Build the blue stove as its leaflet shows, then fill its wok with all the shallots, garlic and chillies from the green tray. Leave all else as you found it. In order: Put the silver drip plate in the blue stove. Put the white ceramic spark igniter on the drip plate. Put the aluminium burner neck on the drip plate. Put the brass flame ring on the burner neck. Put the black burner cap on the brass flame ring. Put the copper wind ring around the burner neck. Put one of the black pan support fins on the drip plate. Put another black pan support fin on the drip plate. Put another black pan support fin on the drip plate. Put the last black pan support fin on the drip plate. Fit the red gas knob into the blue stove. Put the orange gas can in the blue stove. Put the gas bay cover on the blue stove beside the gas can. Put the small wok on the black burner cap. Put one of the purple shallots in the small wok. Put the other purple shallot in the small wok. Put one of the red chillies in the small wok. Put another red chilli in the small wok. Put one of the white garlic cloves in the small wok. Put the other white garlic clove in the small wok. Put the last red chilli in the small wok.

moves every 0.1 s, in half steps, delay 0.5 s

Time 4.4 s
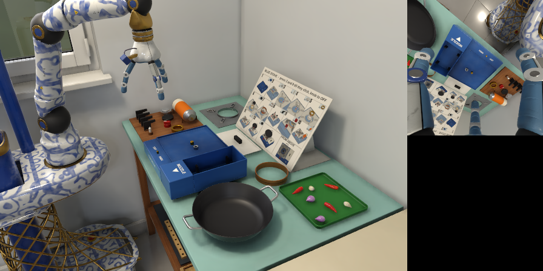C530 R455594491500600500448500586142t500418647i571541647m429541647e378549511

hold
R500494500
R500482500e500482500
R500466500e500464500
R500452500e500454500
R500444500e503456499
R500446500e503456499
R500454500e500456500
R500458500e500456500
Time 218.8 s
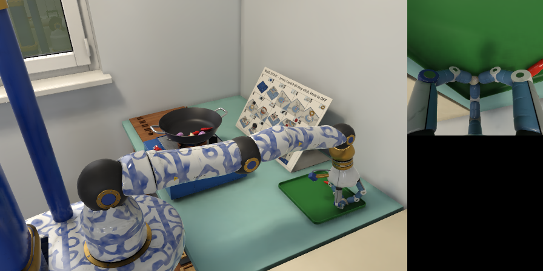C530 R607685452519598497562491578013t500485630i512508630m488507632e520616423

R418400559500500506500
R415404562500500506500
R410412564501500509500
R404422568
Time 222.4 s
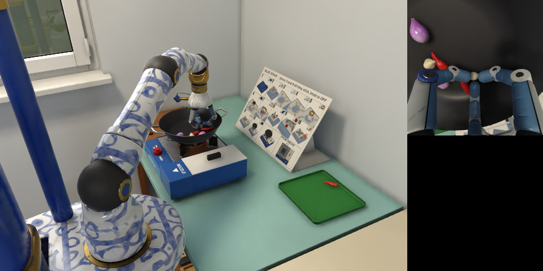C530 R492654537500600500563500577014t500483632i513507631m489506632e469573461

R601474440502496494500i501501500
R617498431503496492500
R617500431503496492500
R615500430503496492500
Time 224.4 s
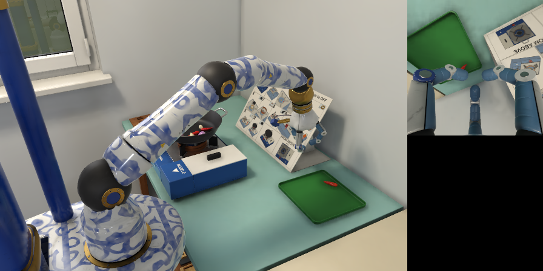C530 R582651483520597510552481583026t500479632i518510632m482511632e506571430

R506508496501500498500
hold
R500498500
hold
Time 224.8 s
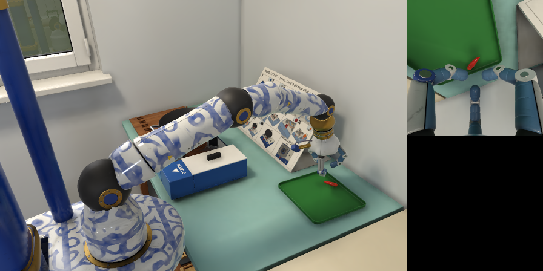C530 R598667473524596512549477584026t500479632i518510632m482511632e515585426

R499502502t500498500i502501500m498501500
R502512505495500496500
R506526508490502492500
R509540511485506488500
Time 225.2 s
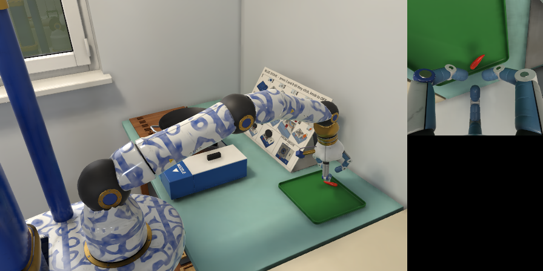C530 R600669472525596513549476584026t500479632i518510632m482511632e516588425

R511544512484506486500
R511540512486504487500
R509532510491502490500t500503500i498499500m502499500
R509526505t500505500i496498500m504498500
R508522501
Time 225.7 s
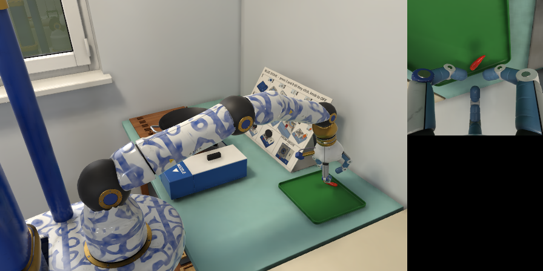C530 R601672473528596510548478585030t500477632i520511632m480511632e515590428

Rt500504500i496497500m504498500
Rt500503501i496497500m504498500
Rt500503501i496497500m504497500
R500500500t500503500i496498500m504497500
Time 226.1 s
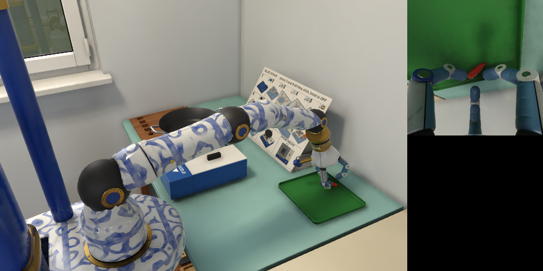C530 R603680475535594499549482585030t500477632i519511632m480511632e514601434

Rt500499500i496498500m499500500
Rt500501498i498499498m502499498
Rt500504497i497497496m505497496
Rt500505497i496497496m506496496
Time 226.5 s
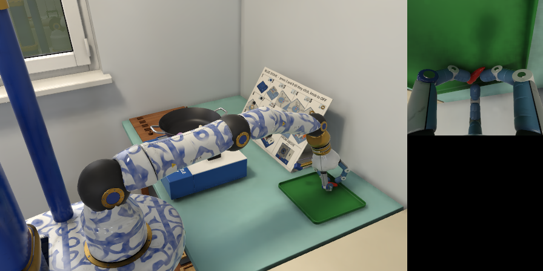C530 R604683475536593499549482585019t500483632i515508633m485509632e514605434

hold
R495498496501500504500t500504498i498498498m500497500
R488498492502500511500m499498501
R477498486504500518500i498497498
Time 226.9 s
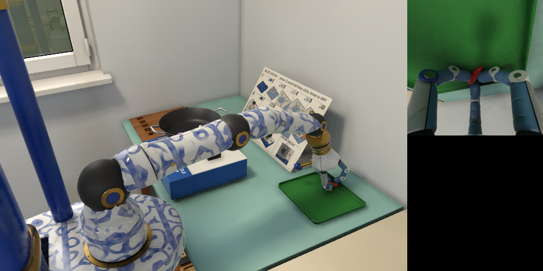C530 R604683475536593499549482585015t500483633i511507633m486508632e514605434

R470500481504500525500
R465500477505498527500i498496498m500497501
R467500478505498527500t500505497i497496497m501497500
R473502480503500522500i496496496
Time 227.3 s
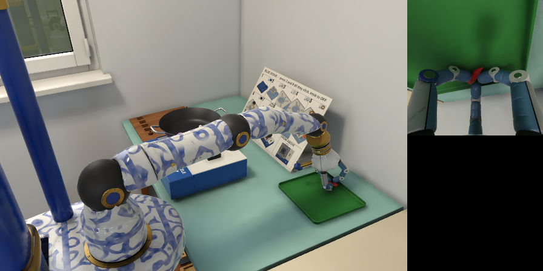C530 R604683474535594499550482585012t500484633i511507632m490507630e514605434

R481504487503500516500t500504497i497497497m500498500
R487504494501500509500t500501499i499499499m500499500
R494502498501500504500t500499500i501500500m499501501
Rt500498500i501501500m498501501
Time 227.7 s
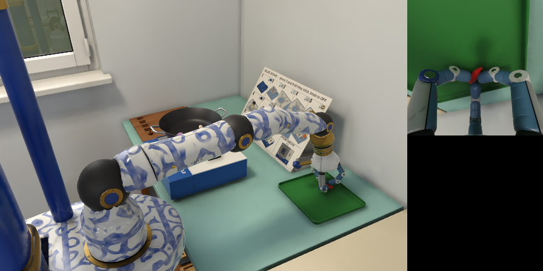C530 R598683471520598502551487585012t500484633i511507632m489507630e516604430

Rt500498500i502501500m497502501
Ri503502500
hold
Rm498501501
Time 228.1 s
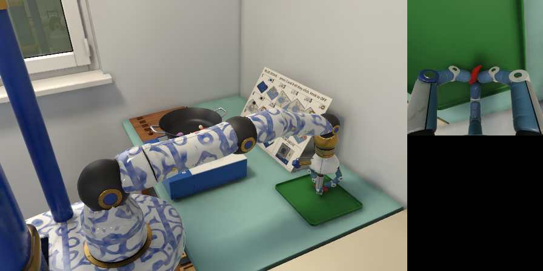C530 R594683468509599505552491585012t500483633i512507632m490506629e518604428

R501502498
R501506498m498501502
R500512500
R500514500
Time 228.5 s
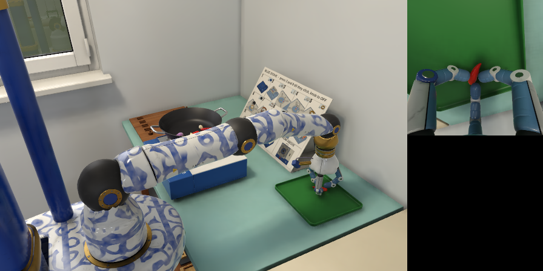C530 R594683468509600505553492585016t500481633i513508632m488508629e518605428

hold
R498512499t500501500i496498501m499498505
Rm501498502
Rt500499501i501500500m501499501
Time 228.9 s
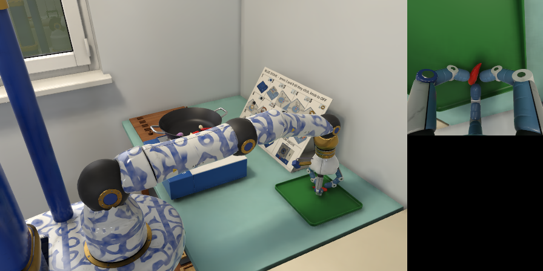C530 R594683468509600505553491585018t500481633i515509632m487509629e518605428

Rt500501500i499499498m502499498
Rt500503499i497497497m504497496
Rt500504499i495496497m505496496
hold
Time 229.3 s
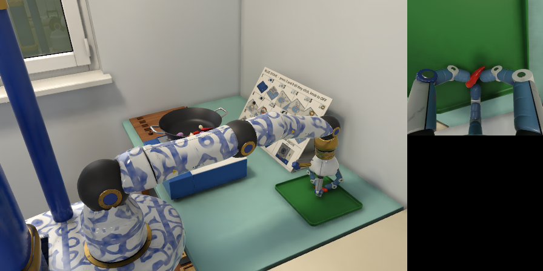C530 R594684468509600505553492585018t500482632i514509632m486509632e518607428

hold
hold
hold
hold
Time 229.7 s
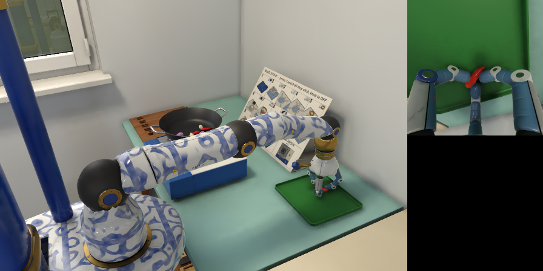C530 R594685468509600504553492585016t500483631i513508632m488508632e518607428

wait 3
R499482502t500504499i499497499m502495498
R494460504
R476436515500500500500
R454422529499500502500
R435410541
R425402546499500504500
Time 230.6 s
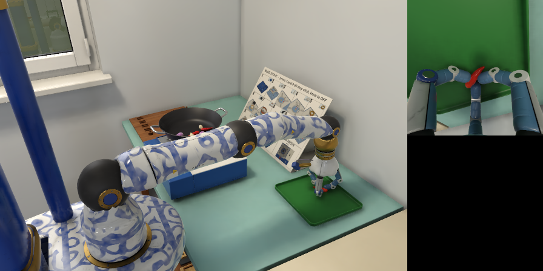C530 R594685468509600505553492585013t500483631i511507631m489508631e518607428

R420398548
R419400550499500504500i500496499
R415408555497500503500
R407418561496500505500
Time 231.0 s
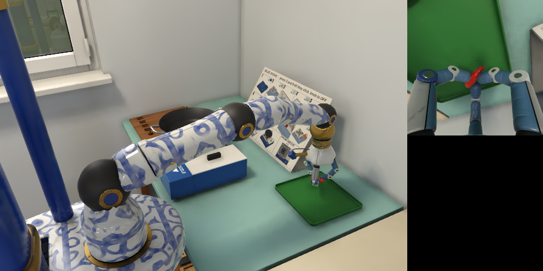C530 R589673472509600505553492585013t500483632i511507631m489508631e515592429

R399434565
R392448566499500504500
R388466571499500504500
R385480575498500506500
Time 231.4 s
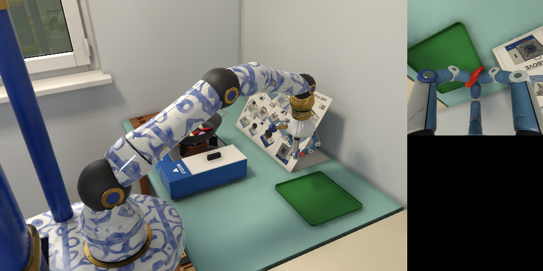C530 R573653482507600504553492585013t500483632i511507631m489508631e505571431

R388494573
R385500575499500504500
R386508573t500505497i500497499m501495497
R386516573499500504500
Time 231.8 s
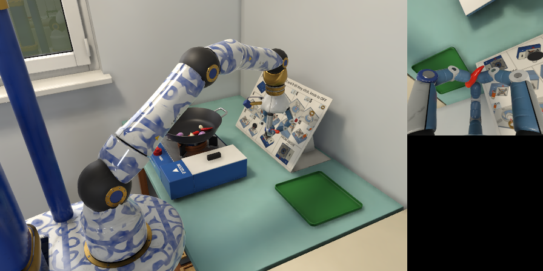C530 R553639495506600503553495585013t500483632i511507631m489508631e494561436

R386522573
R388528571
R388534571499500502500
R394538569499500504500
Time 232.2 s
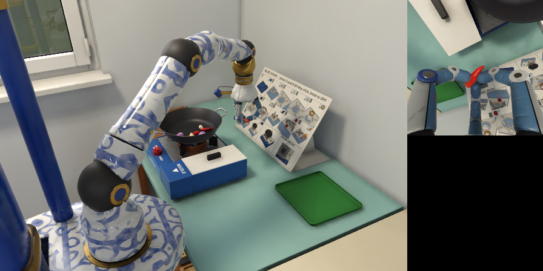C530 R529636511503600502553497585013t500483632i511507631m489508631e483558443

R410540558
R429538545
R460538524
R484538509
